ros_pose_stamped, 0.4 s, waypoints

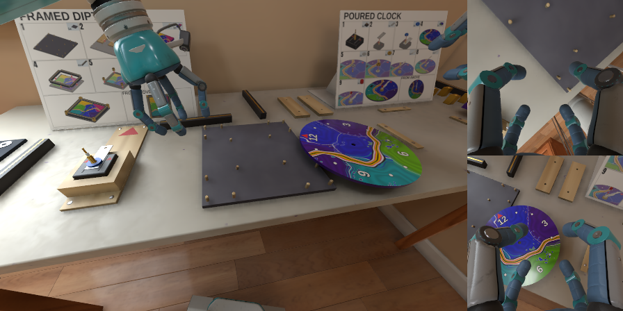R 483 -307 1056, 51 39 -76, 0 -89 -46, 57, tips 0 -35 123, 36 0 123, 0 36 123, -36 0 123. L 399 129 962, -5 -31 -95, 36 -89 28, 69, tips 0 45 123, 38 0 124, 0 -37 124, -36 0 123. Base. Head 6 42. Camera 159 9 1103, 74 8 -67, 10 -99 0
right_pose: {position: {x: 0.4828, y: -0.3071, z: 1.0559}, orientation: {x: -0.937, y: 0.061, z: -0.260, w: 0.226}}
right_gripper: {position: 0.0575}
right_thumb: {thumb_x: 0.0000, thumb_y: -0.0353, thumb_z: 0.1234}
right_index: {index_x: 0.0356, index_y: 0.0000, index_z: 0.1229}
right_middle: {middle_x: 0.0000, middle_y: 0.0356, middle_z: 0.1229}
right_ring: {ring_x: -0.0356, ring_y: 0.0000, ring_z: 0.1229}
left_pose: {position: {x: 0.3987, y: 0.1290, z: 0.9619}, orientation: {x: 0.972, y: 0.175, z: -0.051, w: 0.151}}
left_gripper: {position: 0.0689}
left_thumb: {thumb_x: 0.0000, thumb_y: 0.0449, thumb_z: 0.1234}
left_index: {index_x: 0.0381, index_y: 0.0000, index_z: 0.1237}
left_middle: {middle_x: 0.0000, middle_y: -0.0374, middle_z: 0.1235}
left_ring: {ring_x: -0.0361, ring_y: 0.0000, ring_z: 0.1233}
base: {forward: 0.0000, left: 0.0000, turn_left: 0.000}
head: {pan: 0.105, tilt: 0.732}

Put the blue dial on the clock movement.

right_pose: {position: {x: 0.4570, y: -0.3281, z: 1.0244}, orientation: {x: -0.934, y: -0.063, z: -0.229, w: 0.267}}
right_gripper: {position: 0.0577}
right_thumb: {thumb_x: 0.0000, thumb_y: -0.0355, thumb_z: 0.1225}
right_index: {index_x: 0.0360, index_y: 0.0000, index_z: 0.1230}
right_middle: {middle_x: 0.0000, middle_y: 0.0360, middle_z: 0.1230}
right_ring: {ring_x: -0.0360, ring_y: 0.0000, ring_z: 0.1230}
left_pose: {position: {x: 0.4234, y: 0.0568, z: 0.9619}, orientation: {x: 0.971, y: -0.036, z: -0.024, w: 0.236}}
left_gripper: {position: 0.0562}
left_thumb: {thumb_x: 0.0000, thumb_y: 0.0365, thumb_z: 0.1235}
left_index: {index_x: 0.0340, index_y: 0.0000, index_z: 0.1237}
left_middle: {middle_x: 0.0000, middle_y: -0.0340, middle_z: 0.1235}
left_ring: {ring_x: -0.0341, ring_y: 0.0000, ring_z: 0.1234}
base: {forward: -0.0005, left: 0.0001, turn_left: -0.001}
head: {pan: 0.111, tilt: 0.731}
